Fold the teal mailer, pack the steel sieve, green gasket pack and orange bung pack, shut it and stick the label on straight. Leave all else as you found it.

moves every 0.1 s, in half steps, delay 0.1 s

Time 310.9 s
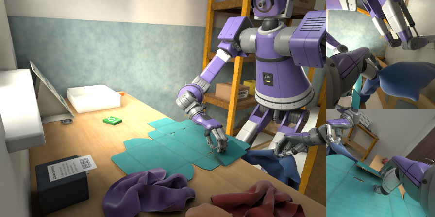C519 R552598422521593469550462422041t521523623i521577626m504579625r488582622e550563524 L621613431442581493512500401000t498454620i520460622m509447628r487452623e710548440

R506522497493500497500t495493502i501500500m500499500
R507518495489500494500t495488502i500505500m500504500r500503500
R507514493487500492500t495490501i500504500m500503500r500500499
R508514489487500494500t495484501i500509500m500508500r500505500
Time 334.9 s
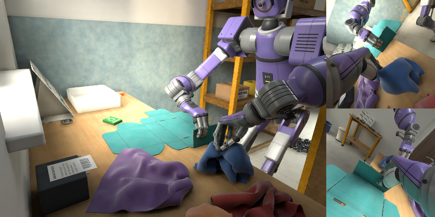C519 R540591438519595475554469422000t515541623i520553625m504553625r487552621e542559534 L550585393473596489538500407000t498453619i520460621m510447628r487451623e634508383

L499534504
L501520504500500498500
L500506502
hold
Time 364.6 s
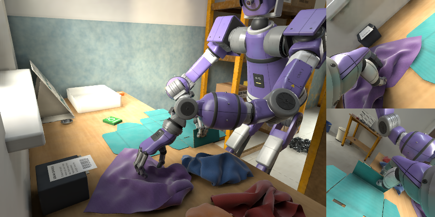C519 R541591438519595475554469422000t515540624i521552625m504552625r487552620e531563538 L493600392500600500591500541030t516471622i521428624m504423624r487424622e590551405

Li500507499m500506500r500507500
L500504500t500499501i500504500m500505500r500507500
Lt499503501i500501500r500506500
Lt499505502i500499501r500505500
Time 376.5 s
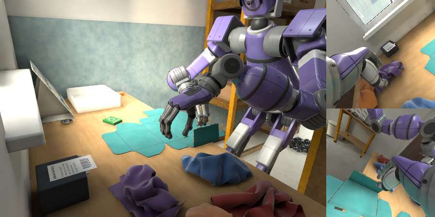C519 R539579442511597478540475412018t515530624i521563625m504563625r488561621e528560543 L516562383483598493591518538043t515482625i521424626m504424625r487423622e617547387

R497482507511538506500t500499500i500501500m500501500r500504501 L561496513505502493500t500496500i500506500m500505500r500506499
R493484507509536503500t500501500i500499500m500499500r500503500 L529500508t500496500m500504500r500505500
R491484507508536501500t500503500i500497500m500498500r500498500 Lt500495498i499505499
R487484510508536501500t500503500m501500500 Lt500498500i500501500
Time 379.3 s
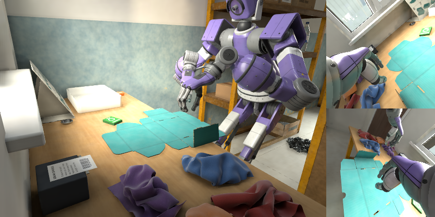C519 R532571494498599490478489403017t515531624i521563625m504563625r488563621e532562588 L524562434487599496593514535029t515475625i521431626m504431625r487431622e621547430

hold
hold
hold
hold
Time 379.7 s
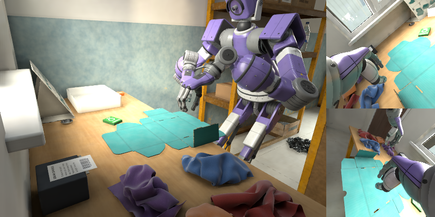C519 R532571494498599490478490403017t515531624i521563625m504563625r488563621e532562588 L524562433487599496593514535029t515475625i521431626m504431625r487431622e621547430

hold
hold
R461524496506504499500t500502500i500499501m500497500r500498500 L526510535503498493500t500498500i500503500m500502500r500503500
R424550491510508498500t500505500i500497501m500495500r500495500 L551522569504496487500t500495499m500501500r500506500
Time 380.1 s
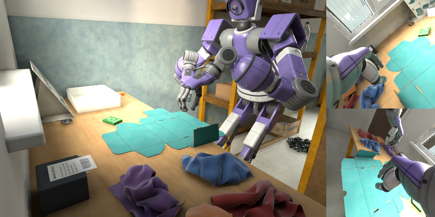C519 R530573494498600492477491403016t515532624i521563625m504562625r488563621e532562588 L526562436489599497593512536028t515474625i521432626m504431625r487431622e622548431

R417564488510510497500i500496500m500495500 L556532578504496485500t501485496i499508498m500504499
R433572488506508497500t500505500i500493500m500494500r500495500 L549538567504496487500t500495500i500505500m500504500r500504500
R447586486502508500500t500504500i500494500m500495500r500495500 L540544551502496490500i500504500m500505500r500504500
R462594488500508502500t500504500i500494500m500494500r500495500 L532548538503498491500t499502502i500502501m500504501r500505500
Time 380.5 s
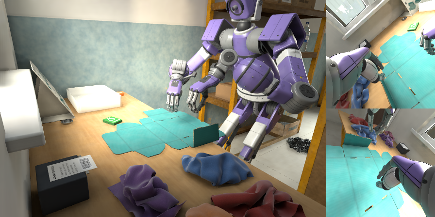C519 R514589491500600497470497405003t515537624i521556626m504555626r488556622e532562587 L537570451497600499592503539014t515467624i521438625m504436625r487437622e625552434

R479574493t500504500i500494499m500495499r500495500 L520554523t500498500i500504500m500505500
R493548497t500504500m500497500r500496500 L510560511502500498500i500502499m500501499
R500528498t500504499i500496499m500498499 L504566501t501491497i500505498m500503498
R502518500500502500500t501513495i499491497m500496498 L505562493500500498500t500499500i500501500m500501500
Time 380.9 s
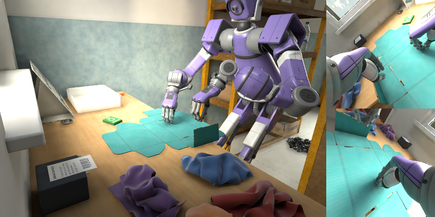C519 R511599490499600496468496405000t515540625i521552626m504551625r488551622e535565587 L540583454499600500592500539008t515464624i521442624m504440624r487441622e630557437

R502518502t503524489i499485494m501493496 L514540476t500496499i500503500m500502500
Rt504530485i498482492m501492496 L520516460t500493498i500505499m500503500e540480482
L525506452t501490497i500506498m500503499e543472475
L527508451t500505502i500497501m500500501
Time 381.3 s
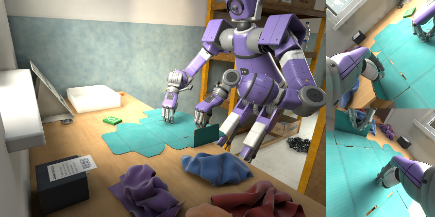C519 R512600490499600497467496406000t514544623i523548625m505548624r488551622e535565587 L544588447500600500592500539000t516457622i521446624m504443624r487441622e638554435

L525516454498500500500
L522526458494500499500
L519536465491500495500r500499500
L514540474489500494500
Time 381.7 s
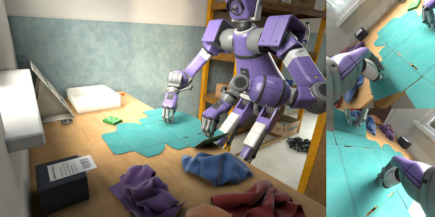C519 R512600490499600496467496406000t514544623i523548625m505548624r488551622e535565587 L550593439501600496592500539007t515464625i521442625m504442625r487441622e645551433

L509538482489500496500
L504534489491500497500r500499500
L503528493
L500520498
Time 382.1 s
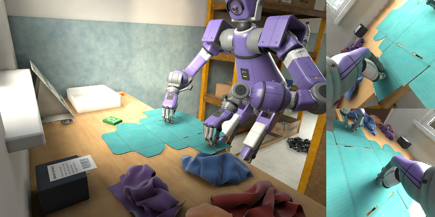C519 R512600490499600496467496406000t514544623i523548625m505548624r488551622e535565587 L551599436504599490592501539007t516465625i521443625m504442625r487440622e646552434

L502518498t499500500r500501500
hold
Li500498501
hold
L502514498t499503500i500495501m500497500r500497500
L502494502504498499500t499504500i500494501
R500512500i496486493 L501472506509496503500r500498500
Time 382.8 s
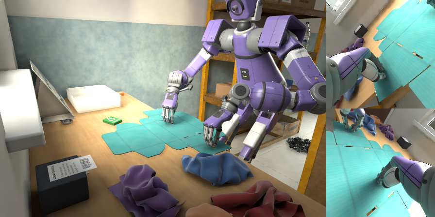C519 R512600490499600496467496406000t514545623i523548625m505548624r488551622e535565587 L551599436504599490592500539009t515465624i521442625m504441625r487440622e646552434

R500504502502502500500t503519491i497490495m500497498r500502500 L498460512509496505500t499507500i500490500m500494500r500494500
R501490504502504500500t502505498i498498498m500502500r500503500 L499466520507496503500t500502500i500498500m500498500r500498500
R501470508502508500500t501490502i498510501m500508501r500508500 L497474531507496503500t500506500i500495499m500493500r500493500
R498456512504514497500t501494502i499505500m500505501r500503500 L493478544507496503500t501501500i500500499m500498500r500498500
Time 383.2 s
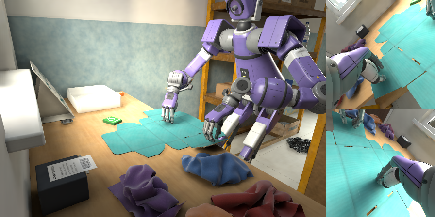C519 R511598491499600497465497406000t514545623i522551625m504550624r488553622e535565587 L551593439501600496591500542021t514471625i521434626m504436625r487435622e646551434

R489464522504518497500t500490502i499508501m500508501r500507500 L490484552504496501500t501507500i500494500m500493500r500493500e475516510
R479476534504520497500t500496500i499502500m500504500r500502500 L487490559502496500500t500502500i500499500m500498500r500498500
R469484547504524497500t500492500i500507500m500508500r500507500 L485494561502496500500t500507500i500494500m500493500r500494500
R460486559504526497500t500499500i500501500m500502501r500501500 L482496566502496502500t500502500i500499500m500498500r500498500
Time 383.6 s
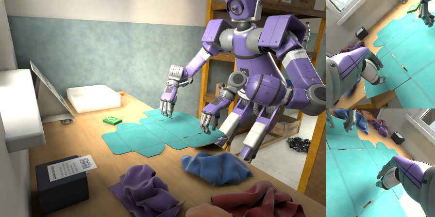C519 R508591497500600500453500412008t515536624i521558626m504558625r488559622e534563590 L549590451500600499589500545031t515476625i521430625m504430625r487430622e640556437

R453488564504528497500t500494500i500506500m500506500r500505500 L479502572502494500500t500507500i500493500m500493500r500493500
R449490564504528497500t500498500i500502500m500502500r500502500 L474506579500492500500t500502500i500498500m500499500r500498500
R449492564504528497500t500492500i500507500m500507500r500507500 L467510588500492500500t500506500i500493500m500494500r500494500
R450490558506528497500t500498500i500501500m500501500r500501500 L463512591500494500500t500501500i500499500m500499500r500499500
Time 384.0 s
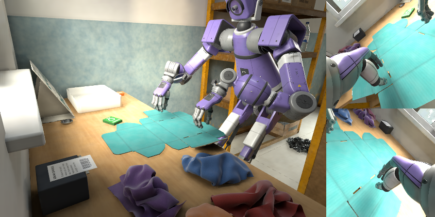C519 R498589511503600502435503424018t515531624i521563626m504563625r488564622e534561598 L544590467500600500587500549041t515481625i521425625m504425625r487424622e628566448

R453490548506526497500t500494500i500506500m500506500r500506500 L463514591500496500500t500507500i500494500m500493500r500494500e432528559
R453490539503524495500t500499500i500501500m500501500r500501500 L461516591500498500500t500511500i500490500m500490500r500490500
R450490532501522494500t500493500i500507500m500507500r500507500 L456522594500498500500t500516500i500485500m500485500r500485500
R449488524499520492500t500499500i500501500m500501500r500501500 L454526594t500517500i500485500m500483500r500483500
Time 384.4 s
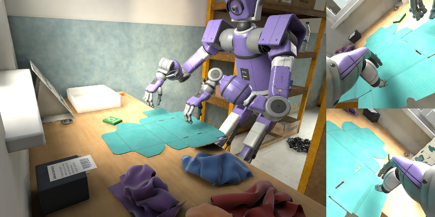C519 R488587520506600504423507437027t515526625i521568626m504568625r488569622e532558600 L535593486500600500586500552059t515490625i521416625m504416626r487416622e614571461

R457488509497514492500t500494500i500506500m500506500r500506500 L463526572t500517499i500483499m500482500r500486499
R465486493497508494500t500499500i500501500m500501500r500501500 L476524544t500517497i500483497m500482498r500482498e476502530
R461480472495502495500t500493500i500507500m500506500r500507500 L489522520t500514495i500486495m500486496r500485496
R455476454493498497500t500499500i500501500m500501500r500501500 L499518506498500502500t500509496r500490497
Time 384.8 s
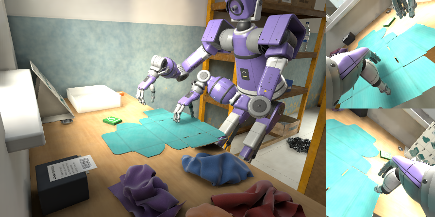C519 R479584521512599501418510444037t515521625i521572626m504573625r488573622e528556595 L528599500500600500585500552096t515512623i521394624m504393625r487394621e607573470

R446472437493496497500t500494500i500506500m500506500r500506500 L502516502495500509500i500496498
R439468430494494499500t501499500i500501500m500501500r500501500 L504514501489500518500t500501499
R433466421494494499500t501493500i500506500m500506500r500506500 L507512503484500527500t501500500
R435468419494494499500t500498500i500501500m500501500r500501500 L507512503482502531500
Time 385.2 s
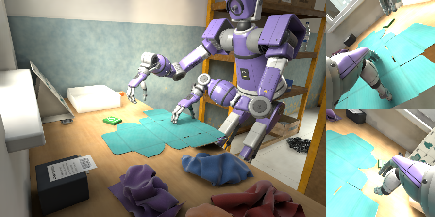C519 R467577507515599497420510441045t515517625i521577626m504577625r487578622e520550578 L528602500491599494585511552096t515518620i521388621m504388622r487388618e612574470

R439470416t500493500i500506500m500506500r500506500 L507512503482500531500
R447474415496498503500t500490500i500510500m500510500r500510500 L506512501484500529500
R464480408t500485500i500515500m500515500r500515500 L504514501484500527500e521504495
R480482406t500487500i500513500m500513500r500513500 L502512502486500524500
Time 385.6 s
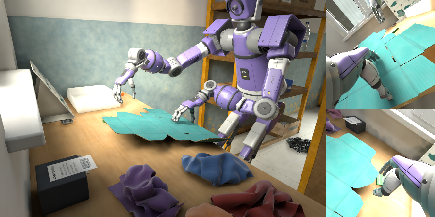C519 R455572489516599494422509438064t515508625i521586626m504586626r487587622e514539558 L528604500470594482580535549096t516518620i521388621m504388622r487388618e618576469

R493490438 L502508502490500516500
Lt499499500
R498502500 L500502500
hold
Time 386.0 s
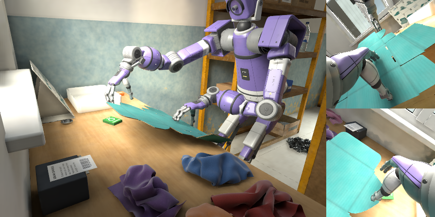C519 R454570479515599494422509439085t515497625i521597626m504596626r487597622e515534550 L528605501461589476576545546096t515518620i521388621m504388622r487388618e619576469

hold
R500500500
hold
L500500498
hold
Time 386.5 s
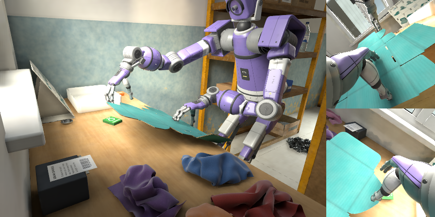C519 R453570479515599494421508439085t515497625i521597626m504596626r487597622e515535551 L528605500462589476576545547096t515518620i521388621m504388622r487388618e619576469

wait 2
R512526498t500501500i500501500r500499500
R521548495t500506501i500498500m500498500r500495500
R520542499t500504500i500497500m500496500r500496500
R514516502t500505500i500494500m500493500r500494500
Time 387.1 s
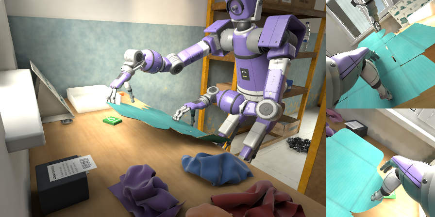C519 R456576478515599494421508439081t515500625i521596626m504595626r487594622e517539552 L528605500462589476576545547096t515518620i521388621m504388622r487388618e619576469

R513502506t500508499i500491499m500490499r500496500
R515500508i500491500m500495500r500496500 L498498500502500498500
R511498506t500502500i500497500m500496500r500496500 L498494498506500489500
R509498505t500501500i500499500r500496500 L496490499513500478500
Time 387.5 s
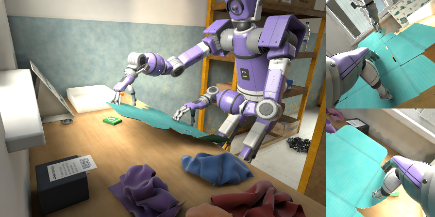C519 R459577480515599494421508439063t515508624i521586626m504587625r487589622e517542555 L528605500463590477577543547096t515518620i521388621m504388622r487388618e619576469

R509498503t500505500i500497500m500497500 L496488499518500471500
R509498505t500512500i500493500m500496500r500493500 L496490499519500467500e470492501
R509498505t501514499i500490499m500496499 L493496497521500466500e465490499
R509498505t500496500i500498500m500501500r500501500 L493502497519500467500
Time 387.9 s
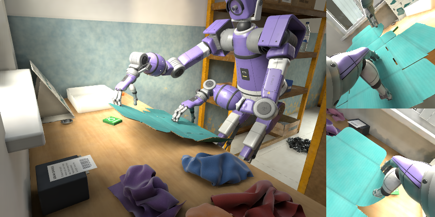C519 R461576480515599494421508439055t515515625i521586626m504583625r488583622e518543556 L528602500483598489583520551096t515518620i521388621m504387621r487388618e613574469

R511496506 L495506497518500471500m500501501
R516492512502498498500 L498510498515500478500m501501502
R527472520500492498500e495504531 L498512498508502485500
R541450530500484498500t500499500 Lt501501500
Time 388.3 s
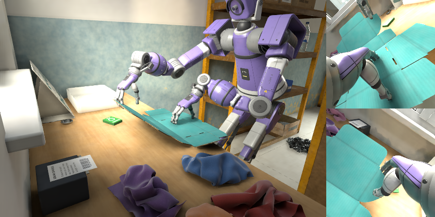C519 R464574482516599495422509438062t515509625i521588625m504585625r487585622e517545560 L528601500498600500585502553096t515518620i521388621m503387621r487388618e608573470

R557436544501474496500i500496500 L502516500503500493500m502501503
R564436551501468494500t500498500i500496500m500502500r500502500
R564446551501464494500i500496500
R560462549501462496500t500497500i500498500m500503500r500503500
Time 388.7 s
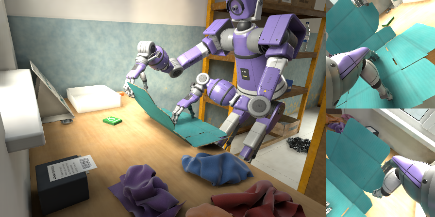C519 R476561492518598497435510424064t515508625i521587625m504586625r487586622e516545570 L528601500499600499585502553096t515519620i521388621m503387622r487388618e608573470

R558470548501462496500i500499500
R554478546501462494500t500497500i500500501m500503500r500503500
R552490547501460496500t500497500i500501501m500503500r500503500 Lm502502502
R547500545498462498500t500497500i500501501m500503500
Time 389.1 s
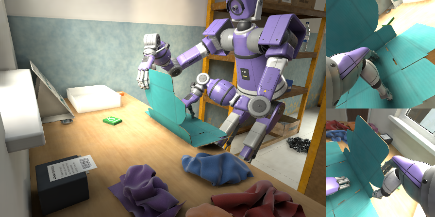C519 R489555503520598503460511409069t515505625i521590625m504589625r487589622e516546580 L528601500498600499585502553096t515519620i521388621m503387622r487388618e608573470

R545508544494462499500t500495500i500503500m500504500r500504500
R541516542492464499500i501503500 Lm503502502
R531524534492468499500t500495500i501505500m500505500r500505500
R521534521488472500500
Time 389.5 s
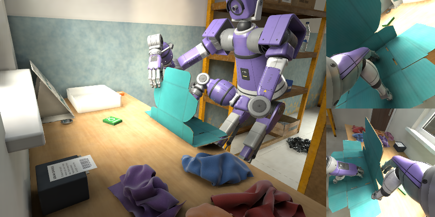C519 R499557512518598503486506401079t515500625i521595626m504593625r487594622e520549590 L528601500498600499585502553096t515519620i521388621m504387622r487388618e608573470

R510560511480476503500i500503500m500503500
R503586506472482502500t500499500
R498594502467488499500i500499500
R496590499465494497500r500501500
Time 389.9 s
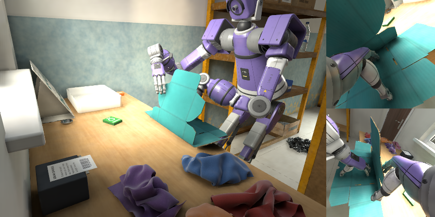C519 R501570514517598489502489401086t515497625i521600625m504596625r487597622e531558597 L528601500498600499585502553096t515519620i521388621m504387622r487388618e608573470

R489584494465496493500i501497500
R482578491464498489500
R482566491468500489500i500497500
R487552494472502490500i500496500
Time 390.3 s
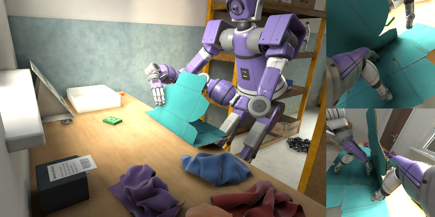C519 R499587512523591464502463407086t515497625i521599625m504596625r487597622e540566596 L528601500498600499585502553096t515519620i521388621m504387622r487388618e608573470

R490544502475504494500
R493534505479508495500i501495501
R497524505488508498500 L502510502
L506500501503502495500
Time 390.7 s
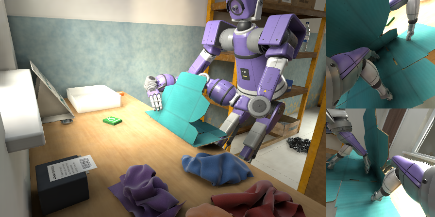C519 R497593512525581447496447416084t516498625i521598624m504596625r487597622e545569595 L528601500499600499585502553096t515519620i521388621m504387622r487388618e608573470

R502514500500500498500i500495501 L510492498
R504514497t498497499i500495501 L515486490502502498500m501503500
Rt497496499i500494502 L530488469m499500499
Rt496495499 L545496449500504500500m498499499e547494450
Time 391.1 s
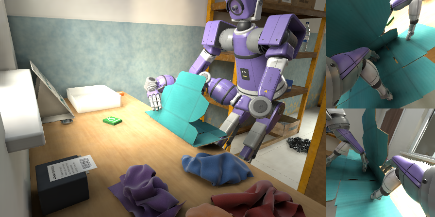C519 R496594512525581447495447416082t517500625i521598625m504596625r487597622e545569595 L531599499499600500586501552096t515519620i521388621m506390624r487388618e612573467

Rt496494499 L558500430500506500500m498498499e568488431
L565500419502506498500e582478427
Rt496494499 L568500415502508498500e592468425
Rt495494499 L564498417500508500500t500497501i500502501m500502501r500502501e590458428
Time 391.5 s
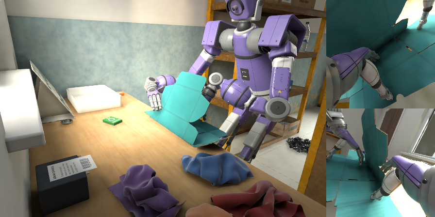C519 R496594512525581447495447416082t517499625i521596626m504596625r487597622e545569595 L544598483500600500588500548096t515518620i521388621m504388622r487388618e629569452

Rt495493498 L560498416500508500500t500495502e588446430
R504514497500498502500t495493498i500496500 L555496411500508500500t500497501i500502501m500503501r500501501e588432430
Rt495492498 L548492406500510500500t500498500m500501500r500503502
R504514497500496500500t494492498 L540488403500512498500t500491502i500505501m500503500r500505502
